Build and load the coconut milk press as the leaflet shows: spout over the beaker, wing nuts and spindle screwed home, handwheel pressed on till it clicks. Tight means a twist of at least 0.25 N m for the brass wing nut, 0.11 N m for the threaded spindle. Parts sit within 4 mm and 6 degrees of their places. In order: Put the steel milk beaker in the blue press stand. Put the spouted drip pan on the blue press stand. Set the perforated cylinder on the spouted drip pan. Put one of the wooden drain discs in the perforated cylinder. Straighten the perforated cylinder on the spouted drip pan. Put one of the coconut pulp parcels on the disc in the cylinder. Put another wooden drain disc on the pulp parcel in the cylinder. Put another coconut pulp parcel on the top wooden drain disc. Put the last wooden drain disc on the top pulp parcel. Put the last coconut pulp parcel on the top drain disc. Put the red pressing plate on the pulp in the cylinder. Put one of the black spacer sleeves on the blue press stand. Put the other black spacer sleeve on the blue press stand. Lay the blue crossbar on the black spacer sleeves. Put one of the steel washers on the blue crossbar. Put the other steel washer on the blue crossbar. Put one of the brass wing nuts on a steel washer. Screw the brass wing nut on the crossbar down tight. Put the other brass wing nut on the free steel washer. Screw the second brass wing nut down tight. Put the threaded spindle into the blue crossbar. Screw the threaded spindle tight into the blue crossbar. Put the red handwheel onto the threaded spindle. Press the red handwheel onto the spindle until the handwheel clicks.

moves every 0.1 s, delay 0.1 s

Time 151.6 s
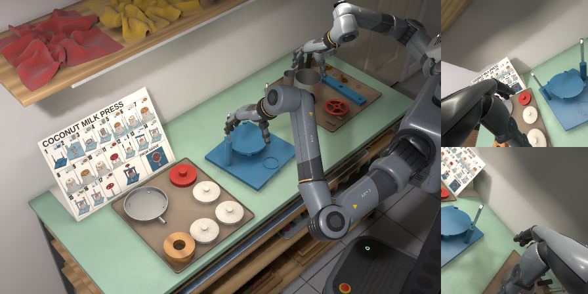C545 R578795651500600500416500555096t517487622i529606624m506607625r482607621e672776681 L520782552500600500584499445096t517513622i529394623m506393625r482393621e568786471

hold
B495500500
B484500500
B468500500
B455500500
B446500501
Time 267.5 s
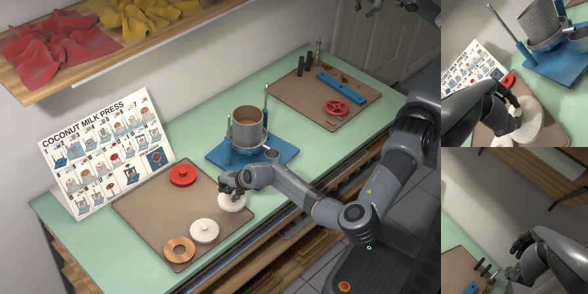C545 R632767704472594519424466555027t517525623i525568624m506568625r487540566e732783656 L509837543491600496564503423006t515468623i525436624m506455563r486457556e584770459

L523457531
L522458531
L522458531500500500500
L522459531
L521459532500499500500
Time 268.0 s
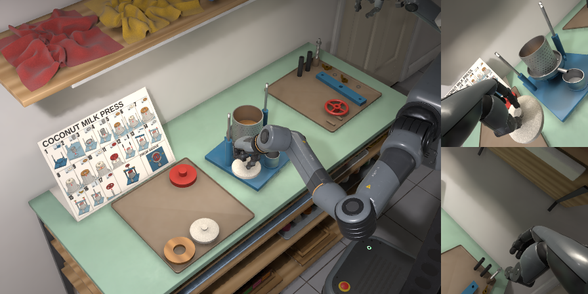C545 R632767704472594519424466555027t517525623i525568624m506568625r487540566e732783656 L520816558490599496565503424006t515468623i525436624m506455563r486457556e581766460

L518462536
L514467541
L506474546
L499482552501499499500
L493490554
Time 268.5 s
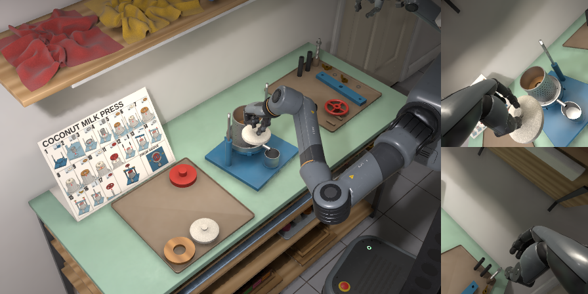C545 R632767704472594519424466555027t517525623i525568624m506568625r487540566e732783656 L527799579491599495566503425006t515468623i525436624m506455563r486457556e568767473

L490495555
L489499554t505484495i498516494
L489502551
L491507539
L495514522
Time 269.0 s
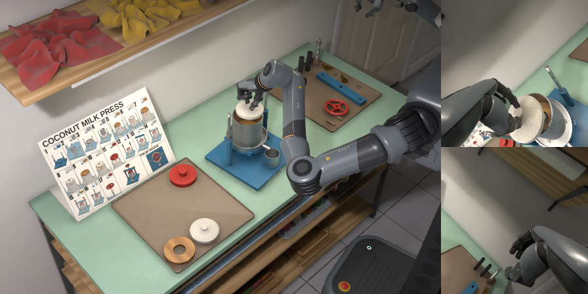C545 R632767704472594519424466555027t517525623i525568624m506568625r487540566e733783656 L521799609492600495566502425006t516468623i525436624m506455563r486457556e555775506

L497515507
hold
hold
hold
hold
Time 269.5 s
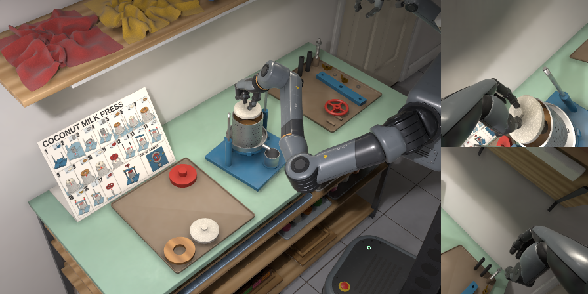C545 R632767704472594519424466555027t517525623i525568624m506568625r487540566e732783656 L521803611491600496566503425006t516468623i525436624m506455563r486457556e556777508

L500500500
hold
hold
L501506498501499500500
L502513498
L501517498
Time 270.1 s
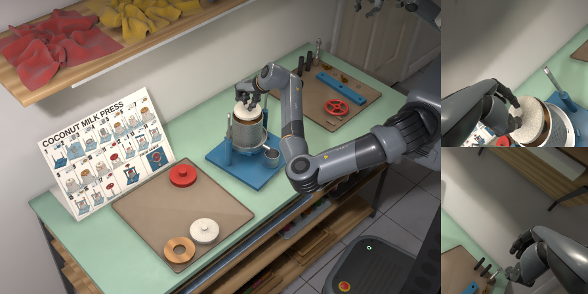C545 R632767704472594519424466555027t517525623i525568624m506568625r487540566e732783656 L521806610491600497567504426006t516468623i525436624m506455563r486457556e556778507

L500517499
L500518500
L501518501
L500517500501500501500
L500517500
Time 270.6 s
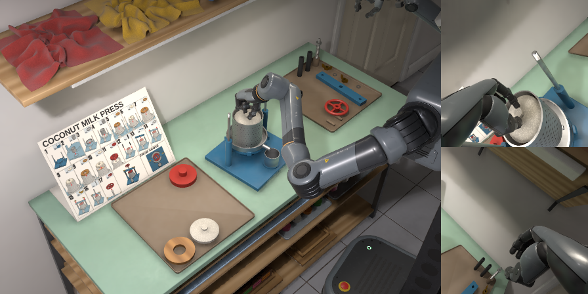C545 R632767704472594519424466555027t517525623i525568624m506568625r487540566e732783656 L521816611491600498567504426006t516468623i525436624m506455563r486457556e558782506

L500517499e502503498
L500516500
L500512500
L501508500
L501504500
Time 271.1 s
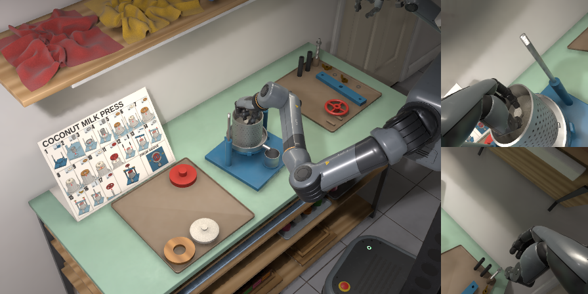C545 R632767704472594519424466555027t517525623i525568624m506568625r487540566e732783656 L521823611491600498567505426006t516468623i525436624m506455563r486457556e560784505

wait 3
Lt502492498i499508498
Lt500499500i500500501
Lt500501500i500499500
Lt500502500i500499500
Lt500502500i500498499
Lt500502500i500498500
Lt501503500
Li500500499
